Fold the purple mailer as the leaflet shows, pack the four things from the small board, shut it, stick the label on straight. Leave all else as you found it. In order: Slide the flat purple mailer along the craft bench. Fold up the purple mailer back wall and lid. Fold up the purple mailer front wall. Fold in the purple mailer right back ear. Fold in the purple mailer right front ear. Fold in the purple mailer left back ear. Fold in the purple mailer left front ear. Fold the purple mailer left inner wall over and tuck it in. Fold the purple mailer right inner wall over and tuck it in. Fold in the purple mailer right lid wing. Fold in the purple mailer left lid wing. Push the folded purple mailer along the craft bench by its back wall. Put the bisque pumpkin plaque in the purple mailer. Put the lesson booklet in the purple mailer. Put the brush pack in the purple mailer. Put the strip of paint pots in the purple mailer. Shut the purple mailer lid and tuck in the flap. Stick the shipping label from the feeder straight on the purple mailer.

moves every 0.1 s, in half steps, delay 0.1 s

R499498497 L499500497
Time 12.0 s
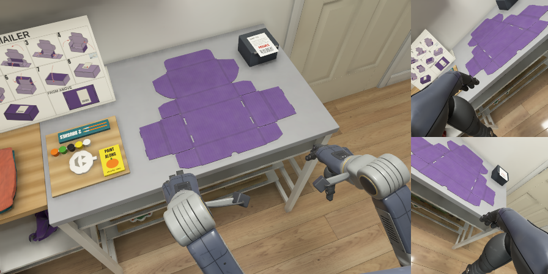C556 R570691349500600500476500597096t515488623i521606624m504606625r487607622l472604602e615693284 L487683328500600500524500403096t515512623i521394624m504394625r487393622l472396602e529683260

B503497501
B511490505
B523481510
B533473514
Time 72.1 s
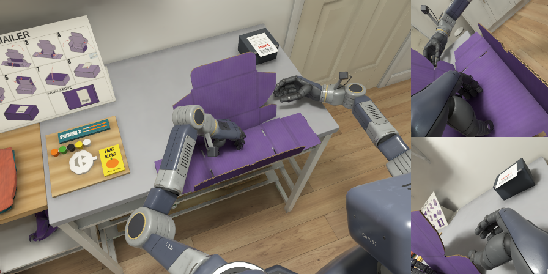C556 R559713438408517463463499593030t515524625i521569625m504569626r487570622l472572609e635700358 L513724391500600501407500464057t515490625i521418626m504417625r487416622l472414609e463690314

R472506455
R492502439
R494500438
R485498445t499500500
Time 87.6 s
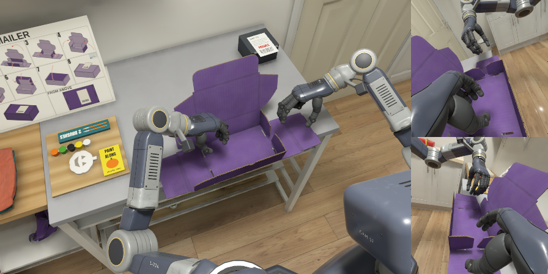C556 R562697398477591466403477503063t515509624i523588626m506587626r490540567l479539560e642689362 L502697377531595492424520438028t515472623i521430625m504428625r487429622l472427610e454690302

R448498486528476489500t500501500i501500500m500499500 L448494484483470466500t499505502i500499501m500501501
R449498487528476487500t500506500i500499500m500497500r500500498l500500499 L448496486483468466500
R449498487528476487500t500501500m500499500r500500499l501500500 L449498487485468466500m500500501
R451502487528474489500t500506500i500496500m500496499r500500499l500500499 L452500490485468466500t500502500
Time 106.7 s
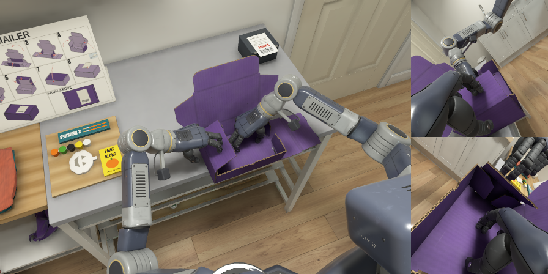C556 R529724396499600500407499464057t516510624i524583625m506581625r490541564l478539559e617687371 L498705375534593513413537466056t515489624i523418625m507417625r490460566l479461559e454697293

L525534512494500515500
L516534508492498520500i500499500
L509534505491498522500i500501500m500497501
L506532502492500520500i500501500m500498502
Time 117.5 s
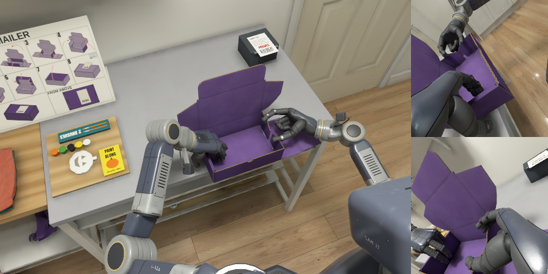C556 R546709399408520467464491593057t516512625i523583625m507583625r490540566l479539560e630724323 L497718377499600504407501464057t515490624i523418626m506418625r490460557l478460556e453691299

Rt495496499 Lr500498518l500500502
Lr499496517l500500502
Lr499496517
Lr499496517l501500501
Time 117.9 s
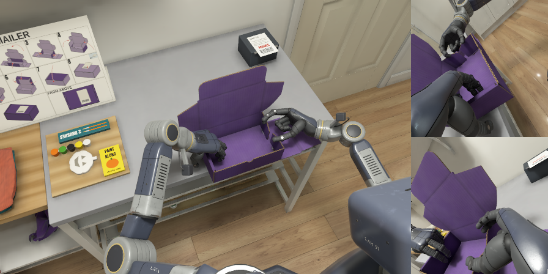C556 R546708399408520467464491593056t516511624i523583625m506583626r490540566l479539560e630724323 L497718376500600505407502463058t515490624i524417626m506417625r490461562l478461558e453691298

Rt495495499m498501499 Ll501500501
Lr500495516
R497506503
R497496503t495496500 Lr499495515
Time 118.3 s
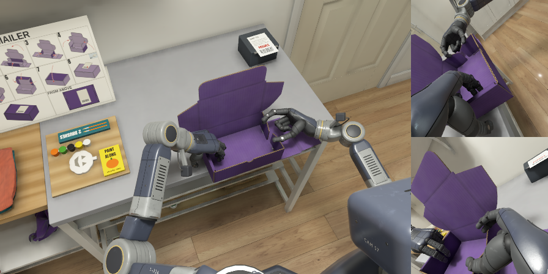C556 R546708399408520467464491593058t515510624i523583625m506583625r490540566l479539560e630724323 L496717376500600506407503463058t515490624i524417626m506417625r491461565l479461559e453692298

R500486504 L502530501
R509476505 L504492501
R521472506507500498500t502502500m502500500 L509454505r499494513e494460532
R542476503527502496500t504503500 L520426510r500497509e494446543
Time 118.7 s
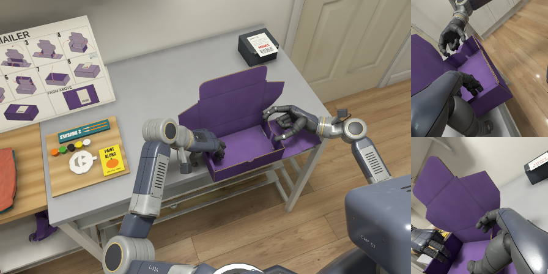C556 R547705399408521466464492593062t511507624i523583625m504584625r490540566l479539560e632723324 L496716376500600504407502463058t515490624i524417626m506417625r490459573l479461559e453691299

R559480497545506494500 L537422515r501502492e503448548
R564484495552506494500 L560452528r501506490
R562490496552506492500 L570494540r500503488
R561498498552506492500 L561540541
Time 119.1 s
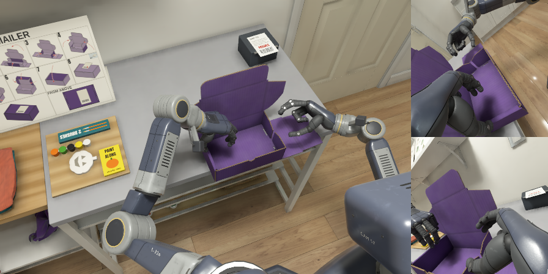C556 R559701400408535479467463587059t514509624i523583625m506584625r490540566l479539560e632724320 L506702382500600500407500463058t515490624i524417626m506417625r490460571l479461559e454681309

R560502495552506492500 L541572533
R557504492552506492500 L515588521e521534502
R557508490552506492500 L499586514e514532492
R557514490552506492500 L495562507e509524493
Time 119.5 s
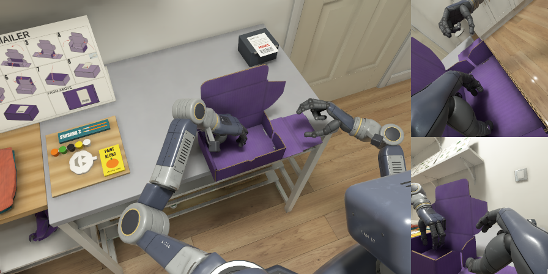C556 R571702400410543497468437571059t514509624i523583625m506584625r490540566l479539560e628726314 L514715388500600499407500463058t515490624i524417626m506417625r490460567l479461559e460685314

R557518490553506491500 L499538504
R557520490553506491500 L499528502
R557520490552506492500 L497524501i500499500
R557522492552506492500 L496526499m500498500
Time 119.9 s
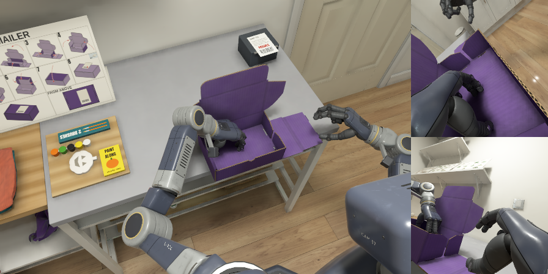C556 R585706399414545523466414539059t514509624i523583625m506584625r490540566l479539560e624728309 L513724390500600500407501463058t515491624i524418625m506418625r490460567l479461559e462689313

R550520494546504492500 Lt500498500i499498500
R527512498526502495500
Lm501498501
R497500501 Li499497500
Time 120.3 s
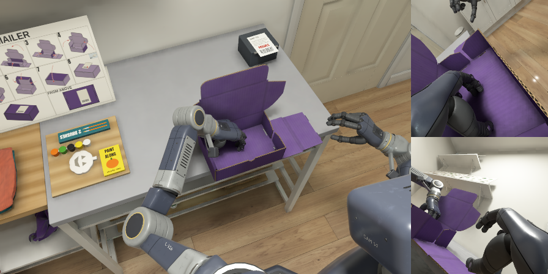C556 R594709398416540537463408516059t514509624i523583625m506584625r490540566l479539560e624728309 L513724390500600500407500463058t515491624i524418625m506418625r490460567l479461559e462689313

Lt500497501i499497501
hold
L498526499
R499502504 Li499497500m500497501
Lt499497500
Lt499496500
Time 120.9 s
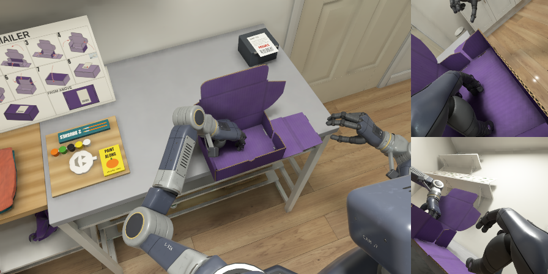C556 R594709398416541536463409516059t514509624i523583625m506584625r490540566l479539560e624728309 L513724390500600500407500463058t516491625i524418626m507417625r490460567l479461559e462689314

R499500502
Li499496500
R499502502
R518526498500502500500
R543562493e505498491 Lt498495500
R546588492500502500500e509498493 Lm500497502
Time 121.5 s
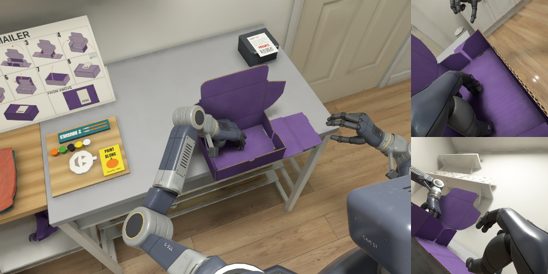C556 R594710399416541536463409516059t514509624i523583625m506584625r490540566l479539560e624728309 L513724390500600500407500463059t516491624i523416625m507417625r490460567l479461559e462689313

R532600495 L498526499
R503602497 Lm500496502
R477596498 Li500498501
R444570495 Lm499496502
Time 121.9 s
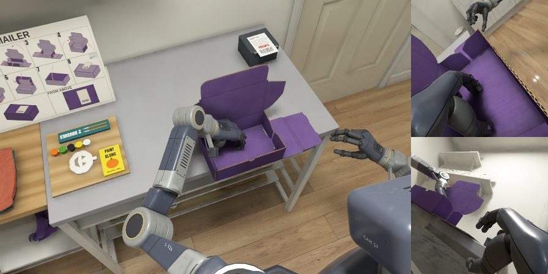C556 R602729397417540538464408517059t514509624i523583625m506584625r490540566l479539560e625727309 L513724390500600501407500463059t516491624i523415625m507417625r490460567l479461559e462689313

R415534493 Lt497494501i501500501
R430488492497502492500 Li501500500
R470446495494500487500m500500501 Li501497499m499496501
R496420509492494482500 Lt499493499i500499499m500502499r500500499
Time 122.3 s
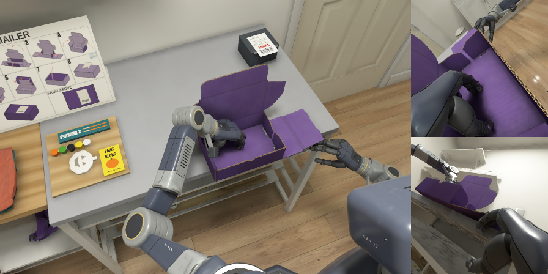C556 R588739395417542538462409517059t515509624i523583625m506583625r490540566l479539560e618729305 L513724390501600501407501463059t516491625i523415626m506417626r490460567l479461559e462689313

R499412525490484477500e562490533 Lt500485498i500504500m500507499r500500497l500500498
R488410536490470475500 Lt501476496i499511500m500512498
R474410544491460473500 Lt501474496i499511500m500512498r500500497l501500497
R458412537495456470500 Lt501483498m500504499r500500497
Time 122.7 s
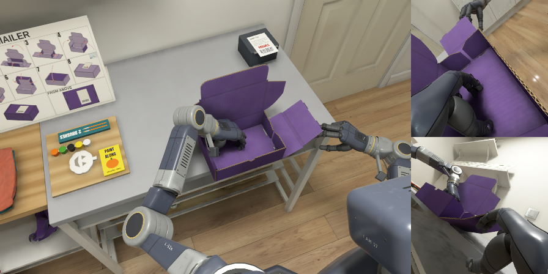C556 R587722399422558524445418517058t515510624i523583625m506583626r490540566l479539560e629726313 L513724390500600500407500463054t516487624i524414625m506422624r490460565l479461558e462689314

R449420521497456464500 Lt500499501i499508500m500497501r500500497l501499498
R448438506500462466500 Lt499519503i500501501m500491502r500500502l500500502
R454458497502468473500e521438579 Lt498524503i500498501m500490502r500499504l500500502
R457470494502472479500m500501499e509446566 Lt498528502
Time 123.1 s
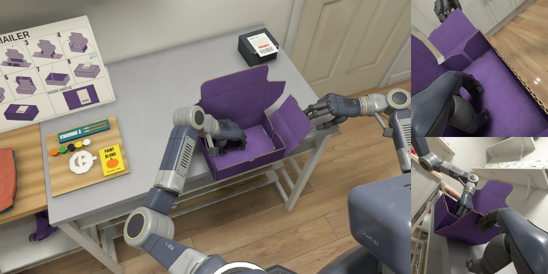C556 R578706404435576499424435498058t515510624i523583625m506583626r490540566l479539560e644711339 L514725391503600501407503464033t516469622i524418625m506423624r490460562l479460556e462690313

R459474495501474481500m501501499 Lt498529501m500495500l500500502
R449482493504470480500 Lt498529500i500498500
R435490490506466479500m501502500 Lt498527500
R429498483507476481500 Lt498524499i500497500
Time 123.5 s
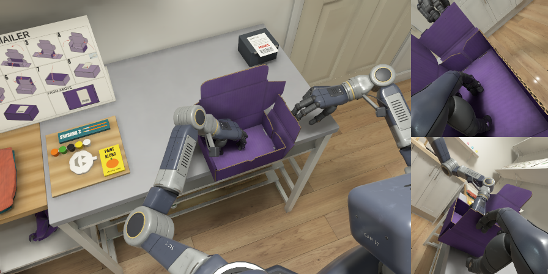C556 R569701402450585487417448479058t515510624i523583625m506583625r490540566l479539560e644699353 L514724391501600501407501463052t516484623i524418626m506416625r490459566l479460559e462689314

R433504478506490485500e476482527 Lt498520499m500501501
R442512479505498487500e484494513 Li499497500
R450522480504500489500m500501501e484502507 Lt500494501m500503501
R456532485504502491500e484506502 Lt501485501
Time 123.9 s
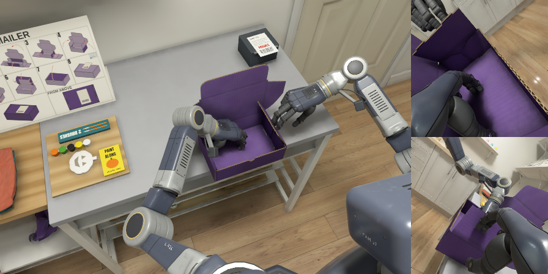C556 R556702398462592486414460468057t515510624i523581625m507584625r490540566l479539560e638694361 L514725391502600501407502463077t514507623i524416625m506414625r490459566l479460559e462690313

R460534487503500493500i501504500m499501501 Lt502481501m500505500
R470534488504500489500 Lt502480500
R480534492507500481500i500501500 Lt502481500m500507501
R488532498509500478500m500502500 Lt502482500m500506501
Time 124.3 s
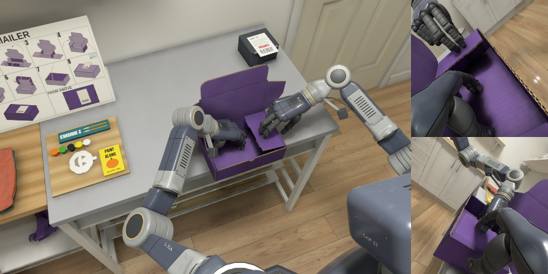C556 R548708395469594488412467467058t515510624i524584625m506583625r490540566l479539560e635695362 L513724390501600501407501463069t514498624i524414625m506414625r490459566l479460559e462689313

R492530499508500480500i500499500 Lt502484500i499502501
R497520501506502485500i500499500 Lt501485500
Lt501486500i500503500m500506501
R500502500501500498500
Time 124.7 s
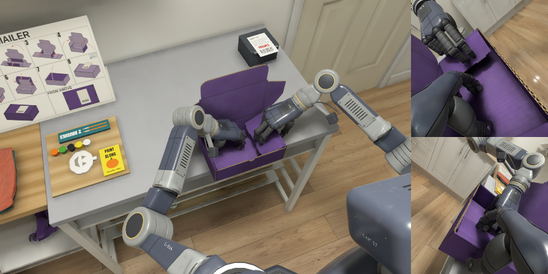C556 R546714395483598494408482466060t515510624i524584625m506585625r490540566l479539560e633693364 L513724390501600501407501464059t515489624i523415626m506416625r490459566l479460559e462689313

Rm500498500
Rt500503500m500500501 Lt501493500i500502500m500504500
R499504502501500496500t500506500m501500500 Lt500496500m500503500
R499508504504500491500 Lt500498500
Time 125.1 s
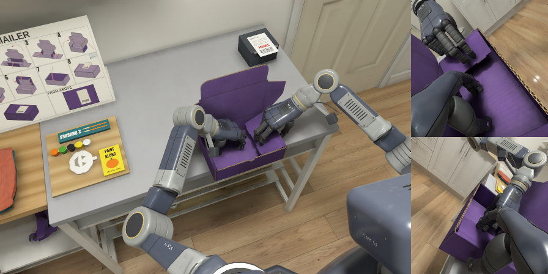C556 R547714395484598494408482466059t515510624i524584625m506585625r490540566l479539560e633693364 L513724391500600501407501463051t516483624i524417626m506418625r490459566l479460559e462689313

R497510503505500487500t500505500 Lt500499500
R497510503505500487500t500504500m499500500 Lt500500501m500502500
R499508504504500489500 Lt500501501i500501500
R501508503t500503500 Lt500502501
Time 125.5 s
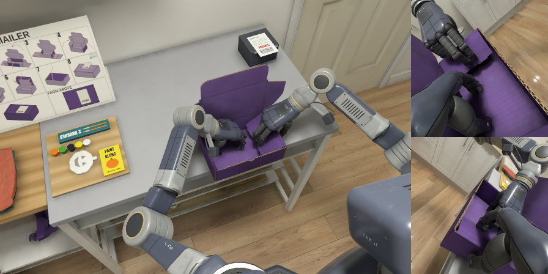C556 R547716395491600497407491465053t515517624i524584625m507586625r490540566l479539560e632691366 L513724391500600501407501463051t516484624i524417625m506418625r490459566l479460559e462689313

R501506503501500496500t500503500 Lt500504501m500501501
R501506503 Lt500505501
R501504503501500498500t500502500 Lt500506501m500500501
R503504503501500496500t500502500 Lt500507500i500500499m500499500
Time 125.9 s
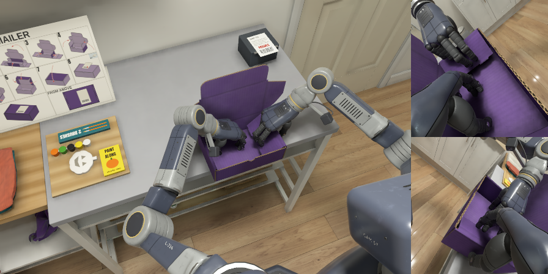C556 R547716396494600498407494465050t515519624i524584625m506586625r490540566l479539560e632690366 L514724391500600501407500463051t515484624i524418625m506419625r490459566l479460559e462689314

R503506503e505492504 Lt499508500i500499500
R501506503t500502500i500499500 Lt499509500m500498500
R502502505501502498500 Lt499509500
R503502503t500502500 Lt499510500m500497501
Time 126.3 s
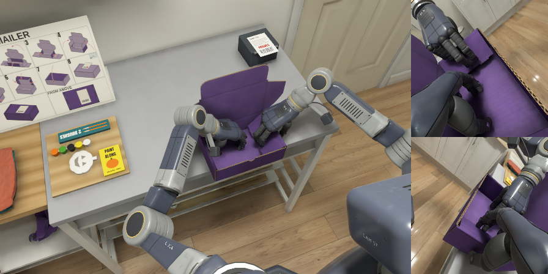C556 R548717396496600499407496465048t515522624i524585625m506586625r490541566l479539560e632689367 L514724391500600501407500463051t515485624i523418625m506419625r490459566l479460559e462689314

R505504504501500498500t500504499i499495500m500496499l500500499 Lt499512500i501498500m500497501
R505504504501500498500r500500499 Lm500496501
R505504504m500496500r500500498l500501498 Lt499514500
R507504505499502497500t500502500i499495500m500497500 Lt499515501
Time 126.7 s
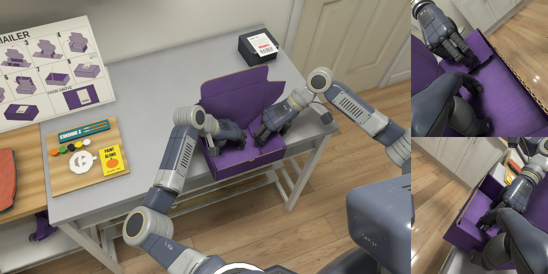C556 R548717397497600499407497465044t515525623i524584625m506584625r490541565l479539559e632689367 L514724391500600501407501463051t515485624i524418625m506419625r490459566l479460559e462689314

R507504503m500497500 Lt499516501i500498501m500495502
R507502503501500498500l500500499 Lt499516501
R507504503501500496500t500502500i500495500m500497500 Lt499517500m500495501
R507504505m500497500 Lt500517499
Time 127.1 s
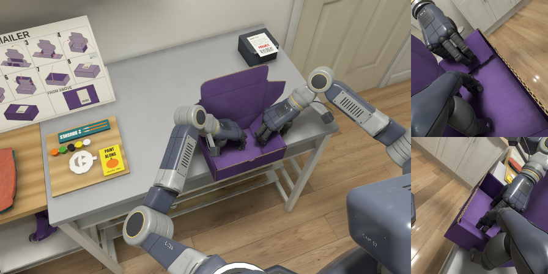C556 R549717397498600500406498465041t515527623i524583625m506583625r490541563l479540557e633688367 L514724391500600501407500463054t515487625i524416626m506418625r490459566l479460559e462689314

Rm500497500 Lt500514499m500495501
R507504505t500501500i499495500m500496500 Lm500495501
Rt500501500 Lt500505500i500501500
R507504503i499495500 Lt500503500i500502500
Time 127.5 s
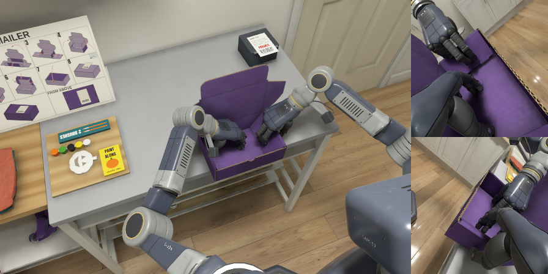C556 R550717397499600500406499465038t515528623i524582625m506582625r490541563l479540557e633688367 L513724390501600501407501463066t515497624i524415626m506417625r490459566l479460559e462689313

Rt500502500i500495500 Lt500499500
Rm500497500 Lt500498500
Rm500497499 Lt500496500
Rt500501500i500495499m500496499 Lt500494500i499504499
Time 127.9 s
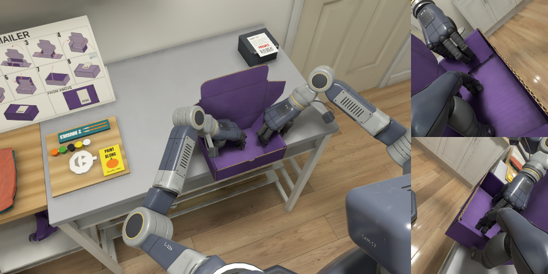C556 R550717398499600500406499465035t516530623i524580626m506580625r490541563l479540557e633688367 L513724390501600501407501463068t515499624i524415626m506416625r490459566l479460559e462689313

Rt500501500i500495499 Lt501492500
Rt500501500 Lt501491500
Rt500501500i499495500m500497500 Lt501489500
Rt500501500 Lt501488500
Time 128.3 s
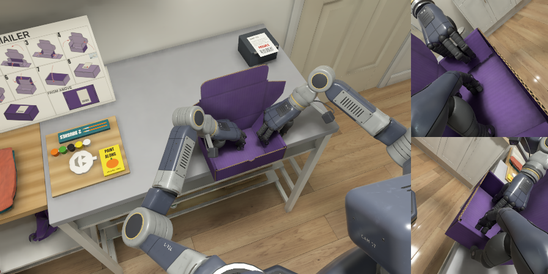C556 R550717398499600501406499465032t516531623i524579625m506579625r490541563l479540557e633688367 L513724390501600501407501463067t515498624i523417625m506415625r490459566l479460559e462689313

Rt500501500m500497500 Lt501487500i500502501m500499502
Rt500502499i500495499m500497499 Lt501486500
Rm500497499 Lt501486500m500500502
Rt500501500 Lt500487500m500500502
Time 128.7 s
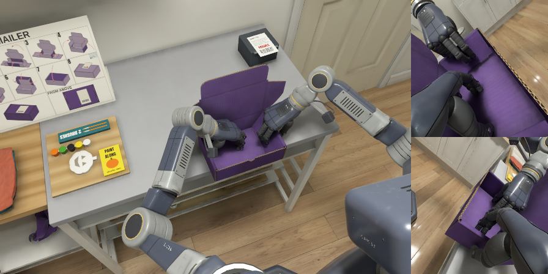C556 R550717398499600500406499465030t516533623i523577626m506578625r490541563l479540557e633688367 L513724390501600501407501463063t515494624i523418625m506414625r490459566l479460559e462689313

Lt500488500i501500500
Lt500489500m500501501
hold
Rt500501500i500496500m500497500
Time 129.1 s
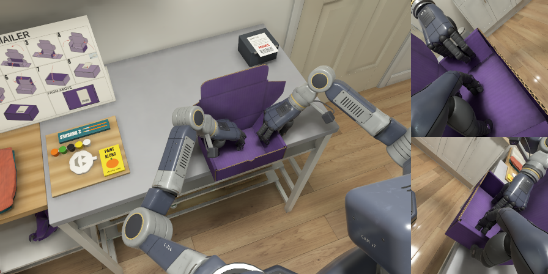C556 R550717398499600500406499465028t516533623i524576625m506577625r490541563l479540557e633688367 L513724390501600501407501463056t515488624i524418625m507415625r490459566l479460559e462689313

Lt500494500i500499500m499502501
Lt500496500
Ri499496500 Lt500497501i500498500
Rt500501500 Lt501498501
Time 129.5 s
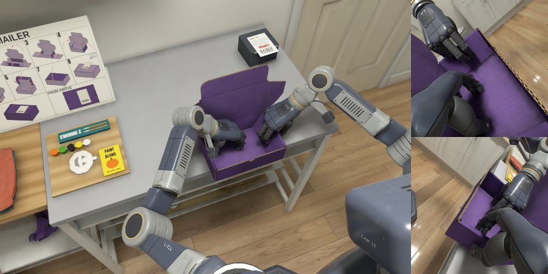C556 R550717398499600501406499465027t516534623i524576625m506576625r490541563l479540557e633688367 L513724390500600501407501463053t515485624i524418625m506415625r490459566l479460559e462689313

Ri500495499m500497499 Lt501499501m500502501
Lt501500501m500502501
Rt500501499 Lt501501501m500502501
Lm500502501
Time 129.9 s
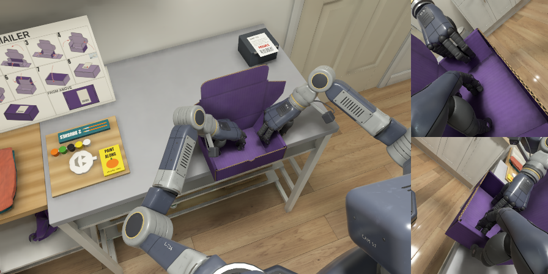C556 R550717398499600500406499465025t516534623i524575625m506575625r490541563l479540557e633688367 L513724390500600501407500463054t515486625i524417625m506416626r490459566l479460559e462689314

Rm500498500 Lt501502500
Lt501503500
hold
Lt501504500
hold
Lt501504500
Lt501505500
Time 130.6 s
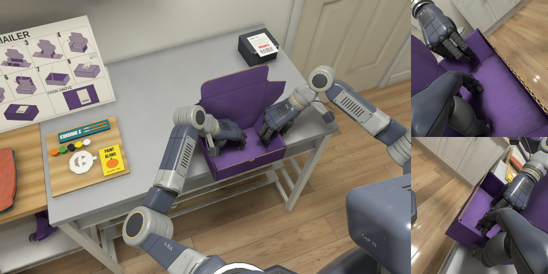C556 R550717398499600501406499465025t516534622i524574625m506575625r490541563l479540557e633688367 L514724391500600501407501463055t515487624i524417625m506417625r490459566l479460559e462689314

hold
Lt501506501m500500501
Ri499497500
Lt501506501
Lt501507500
hold
Lt501508500m500499500
Lt501508501
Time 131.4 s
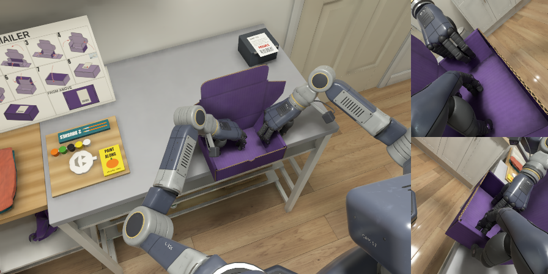C556 R550717398499600501406499465025t516534622i524574625m506575625r490541563l479540557e633688367 L514724391500600501407501463055t515488624i524417625m506418625r490459566l479460559e462689314

hold
Lt501509501
hold
Lt501510500i499500500
R506504502 Lm500498501
R507502503 Lt501511500
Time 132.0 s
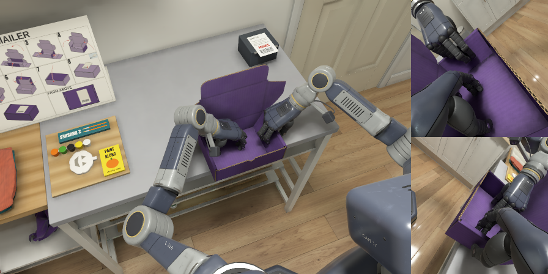C556 R550717398499600500406499465025t516534622i523574625m506575625r490541563l479540557e633688367 L514724391500600501407500463055t515487625i524417625m506417625r490459566l479460559e462689314

R509500504
R509500504 Li500501500
R509500504 Lt502512500
R509498504 Lm500497501
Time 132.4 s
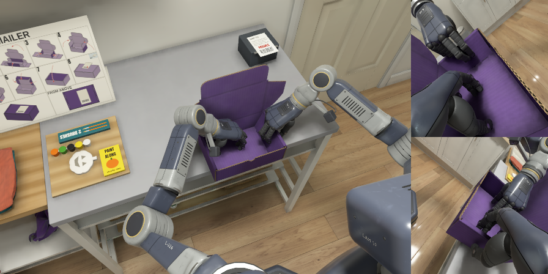C556 R551717398499600500406499465025t516535622i523575625m506575625r490541563l479540557e633688367 L514724391500600501407500463055t515488625i523417625m506418625r490459566l479460559e462689314

R509498504
R507498505i500495499 Lt501513499
R507496505 Lm500496501
R509496504501500498500
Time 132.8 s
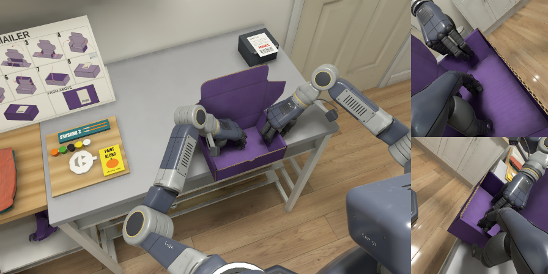C556 R553717398499600500406499465026t516535622i524576626m506577625r490541563l479540557e634688367 L514724391500600501407500463055t515488624i524417625m506418625r490459566l479460559e462689314

R509496504t500501500m500495499r500500499 Lt501510500
R509496504t500502500i499492499 Lt501507500
R511494504t500503500m500493498 Lt501504500i500501501
R513494505t500504499i499491499m500492498l500500499 Lt501501500i500502501
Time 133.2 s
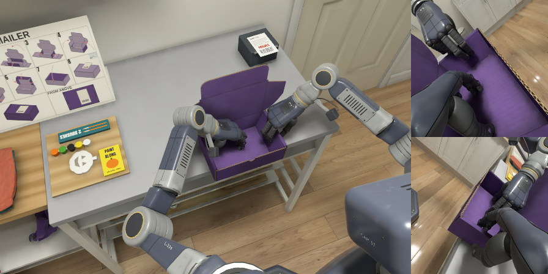C556 R553716399500600500406500465027t516536622i524578626m506578626r490541563l479540557e634687367 L513724391501600501407501463065t516496624i524416625m506417625r490459566l479460559e462689313

R513494505t500504499i499490499m500491498r499500499 Lt500498500
R511496504t500504499i499489499 Lt500496500m499499501
Rt500504499m500491498 Lt499495500i499505500
Rt500504498i499490498m500491497r500500499l501500499 Lt499495501i499506500m499501501
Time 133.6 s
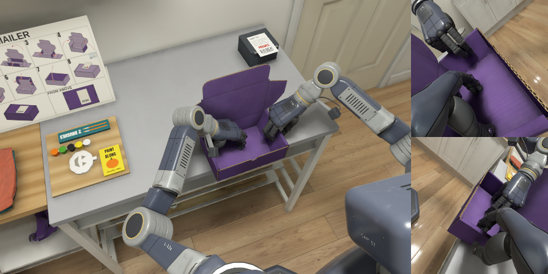C556 R554715399500600500406500465021t516540621i523576626m507576626r490541562l478540556e635687367 L514724391501600501407502463067t516496624i524414626m506413625r490459566l479460559e462689313

Rt500505498i499490498m499491498 Lt499495501m500502501
Rt500505499i499489498 Lt498494501m500503501
Rt500505499m500491498r500501499l500501499 Lt498494501m500504501
Rt501507498i500488498m500490497 Lt498493500i500504499m501505501
Rt501508497i499487498m500489497 Lt498492500i500504499m501506501
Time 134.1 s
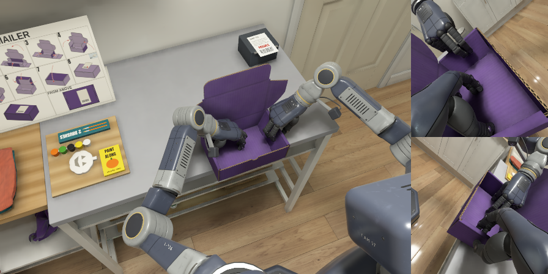C556 R555715399500600500406500465015t516544621i523574626m506574625r490541561l479540555e635687367 L513724390501600501407501463064t516494624i523416626m506412626r490459566l479460559e462689313

Rt501509496i499486497m500488496r500500499 Lm501507501
R507498503t501510495 Lt497491500i500498500m500508500
R507496503t501511495i499485496m499488496l500500499 Li500497500m500509500
R509496504t501512494m499487496r500500499 Lt496490500m500510500
Rt501513494i499484496m499486496 Lt496490500m500510500
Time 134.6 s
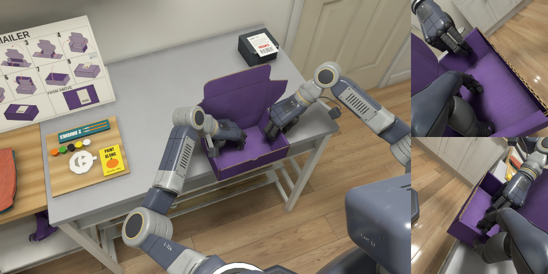C556 R555715399500600500406500465014t516544621i524573626m507573625r490541560l478541554e635687367 L513724391501600501407501463062t517493624i523419625m506412626r490459566l479460559e462689313

R509494504t502515493r500501499 Lt496491499i500499500m500508500
Rt502516492i498484496m500486495
R507494503t502517492i498483496m500485495
R506494502t502519491i498483496m499485495r500500499l501501499
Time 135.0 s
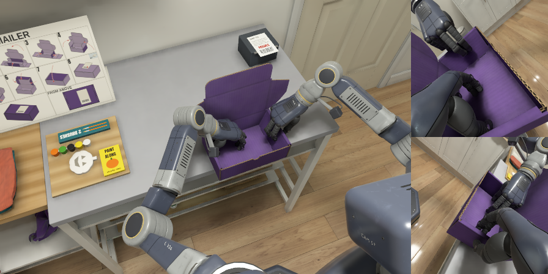C556 R556715399500600500406500465013t516544621i524572626m506572625r490542559l478541553e635687367 L513724391500600501407500463054t514487624i523416625m506420625r490459566l479460559e462689313

Rt503520490i498482496m499484495 Lt500497501m500500501
Rt503522488i498482495m499484494 Li501502501m501498501
Rt503523488i498481495m500483494 Lt502499501m501497501
Rt503525487i498481494r500501499l500500499 Lt502501501m501496501
